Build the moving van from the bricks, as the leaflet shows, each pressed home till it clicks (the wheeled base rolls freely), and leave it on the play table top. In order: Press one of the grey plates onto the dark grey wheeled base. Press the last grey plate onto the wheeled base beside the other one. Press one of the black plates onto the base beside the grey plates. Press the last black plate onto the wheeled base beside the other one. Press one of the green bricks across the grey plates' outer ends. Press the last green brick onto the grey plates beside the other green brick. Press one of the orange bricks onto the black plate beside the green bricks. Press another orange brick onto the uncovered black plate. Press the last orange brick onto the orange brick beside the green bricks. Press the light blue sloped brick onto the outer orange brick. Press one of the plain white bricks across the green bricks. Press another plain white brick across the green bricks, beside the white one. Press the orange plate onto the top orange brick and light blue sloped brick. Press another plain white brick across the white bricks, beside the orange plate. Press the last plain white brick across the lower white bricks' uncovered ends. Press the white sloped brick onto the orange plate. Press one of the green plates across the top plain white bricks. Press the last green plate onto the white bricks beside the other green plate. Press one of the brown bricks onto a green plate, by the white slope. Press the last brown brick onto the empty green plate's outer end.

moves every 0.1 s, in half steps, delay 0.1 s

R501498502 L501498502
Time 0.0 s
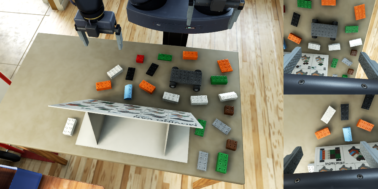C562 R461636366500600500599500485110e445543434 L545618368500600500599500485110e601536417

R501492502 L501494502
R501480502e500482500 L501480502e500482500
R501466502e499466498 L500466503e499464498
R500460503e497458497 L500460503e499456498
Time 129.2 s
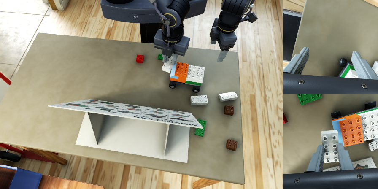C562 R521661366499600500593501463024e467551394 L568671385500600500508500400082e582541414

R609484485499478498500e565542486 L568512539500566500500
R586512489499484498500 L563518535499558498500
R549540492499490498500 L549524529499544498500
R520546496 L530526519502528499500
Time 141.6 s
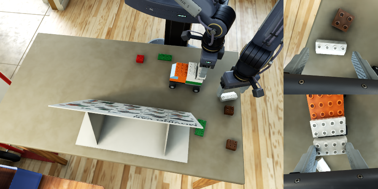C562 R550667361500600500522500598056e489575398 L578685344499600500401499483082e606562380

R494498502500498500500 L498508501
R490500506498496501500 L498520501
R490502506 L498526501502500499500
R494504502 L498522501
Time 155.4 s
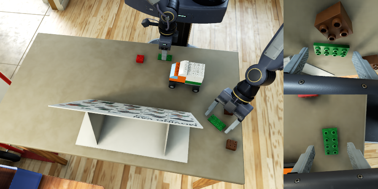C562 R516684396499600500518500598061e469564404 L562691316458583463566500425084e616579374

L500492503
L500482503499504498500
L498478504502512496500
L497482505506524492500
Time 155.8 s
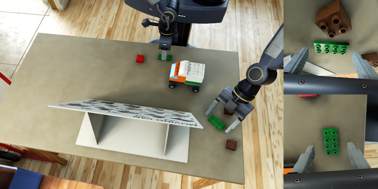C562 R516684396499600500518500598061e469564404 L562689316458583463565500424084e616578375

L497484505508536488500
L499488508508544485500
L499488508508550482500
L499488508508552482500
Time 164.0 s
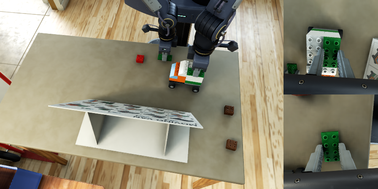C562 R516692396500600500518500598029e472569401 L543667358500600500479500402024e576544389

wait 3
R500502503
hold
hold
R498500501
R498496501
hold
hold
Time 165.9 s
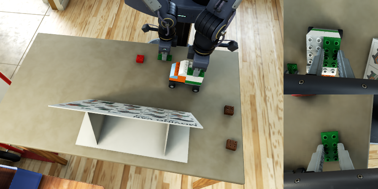C562 R516691396500600500518500598025e471569401 L543667358500600500479500402028e576544389

hold
R500494500 L500490500
R500482500 L500476500
R501466502 L508468485500490500500
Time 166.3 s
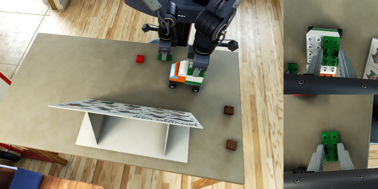C562 R516691396500600500518500598024e471569401 L543666358500600500479500402029e576544389

R501448502 L518472460500476500500
R506432498 L532488430500460500500
R514420488 L541508411500446500500
R526422475500502500500 L545520402500436500500
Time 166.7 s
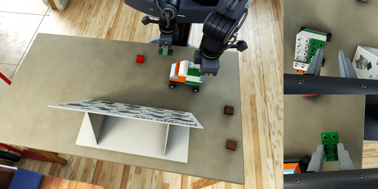C562 R517679395500600500518500598024e468562406 L548662348500600500499500400029e579543390

R541430462 L543526404500432500500
R553444451502502499500 L542526408500434500500
R559454446 L540528412499434498500
R562460440500502500500 L543528409497432500500
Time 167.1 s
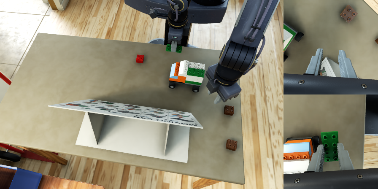C562 R526666386500600500519500598024e468558409 L557667328500600501545501411029e578552381

R563468442e541524477 L540530412497432500500
R564472439497502500500e544530475 L543532409498432501500
R565480438 L543536404500432500500
R556496446499502498500 L540538409499440498500
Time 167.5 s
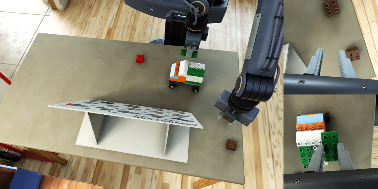C562 R539659374500600500520500598024e476562405 L566674309500600500582500442029e576564371

R541518462 L531540426499452498500
R520530480 L522536452497470500500
R508528493 L511530477498484501500
R501518502 L503520492
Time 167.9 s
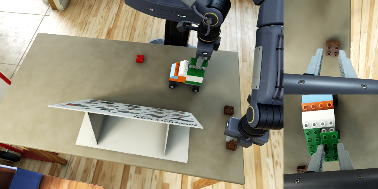C562 R547663367500600500521500598024e484569401 L572683296500600500595500469029e576582363

R498508504
R497502503
hold
hold
hold
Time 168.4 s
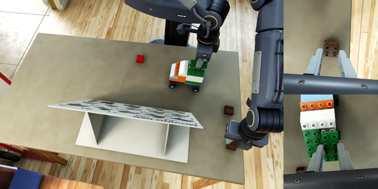C562 R547665367500600500521500598024e485570400 L572685295500600500595500470029e576585362

hold
L498496504
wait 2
L498498501
hold
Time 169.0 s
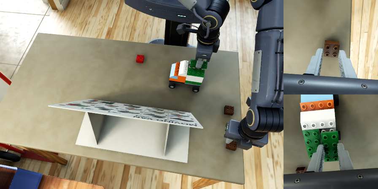C562 R547665367500600500521500598024e485570400 L572684295500600500595500470029e576584362

L498500501
R494500502 L500506503
R490504501 L501514502499502498500
R490504501 L501518502
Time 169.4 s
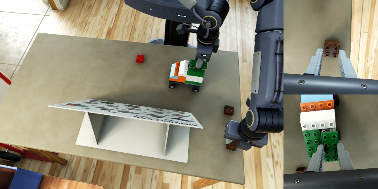C562 R546665367500600500521500598024e485570400 L572686295500600500595500470029e576585362

R493504501 L498518501
R496504501
R497504500
R498502501
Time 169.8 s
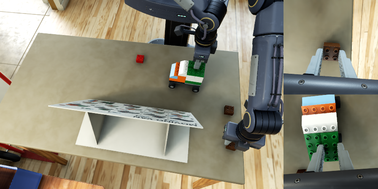C562 R545666366500600500520500598024e484571400 L572689295500600500595500469029e576587361

hold
hold
R498498501500500500500
hold
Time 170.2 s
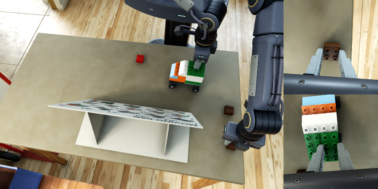C562 R545666366500600500520500598024e484571400 L572689295500600500595500469029e576587361

hold
hold
R500498503500500500510
R500498503500500500505
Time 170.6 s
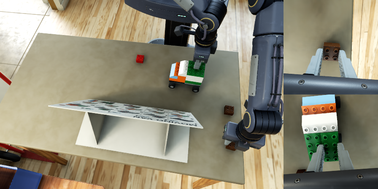C562 R545666366500600500520500598024e484571400 L572689295500600500595500469029e576587361

hold
hold
hold
hold
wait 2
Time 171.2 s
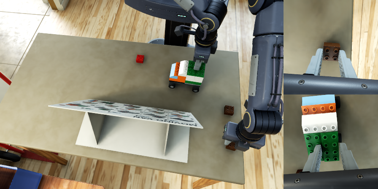C562 R545666366500600500520500598034e484571400 L572689295500600500595500469029e576587361

hold
hold
R498496501
R498488501
R499484508
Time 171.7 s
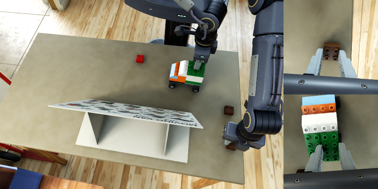C562 R545666366500600500520500598029e484571400 L572689295500600500595500469029e576587361

R505490527
R506498537
R504504526498500501500
R501508510
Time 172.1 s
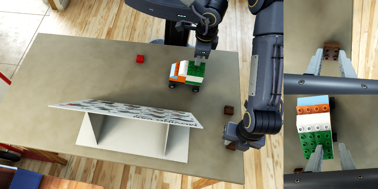C562 R546664370500600500520500598029e484568401 L572689295500600500595500469029e576587361

R500514503
R500516503
R497516503
R495522504
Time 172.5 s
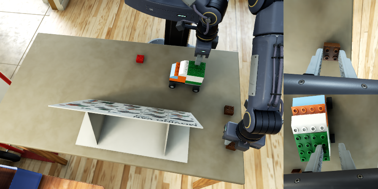C562 R546666371500600499520501598029e485568401 L572689295500600500595500469029e576587361

R495526504
R495520504
R494500502
R494488502
